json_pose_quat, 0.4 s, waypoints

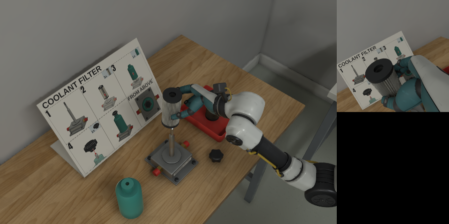R 651 -276 1142, 77 35 -54, 41 -91 0, 46, tips 16 17 125, 24 78 126, 6 78 125, -10 43 56, -22 42 51. Base. Camera 494 368 1945, 16 -61 -78, -96 -26 0
{"arm": {"position": [0.651, -0.276, 1.142], "rotation": [0.101, -0.858, -0.184, -0.469], "gripper": 0.046, "thumb": [0.016, 0.017, 0.125], "index": [0.024, 0.078, 0.126], "middle": [0.006, 0.078, 0.125], "ring": [-0.010, 0.043, 0.056], "little": [-0.022, 0.042, 0.051]}, "base": [0.000, 0.000, 0.000]}

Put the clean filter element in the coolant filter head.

{"arm": {"position": [0.649, -0.276, 1.134], "rotation": [0.095, -0.866, -0.188, -0.453], "gripper": 0.031, "thumb": [0.020, 0.057, 0.112], "index": [0.022, 0.055, 0.121], "middle": [0.006, 0.059, 0.120], "ring": [-0.011, 0.043, 0.056]}}
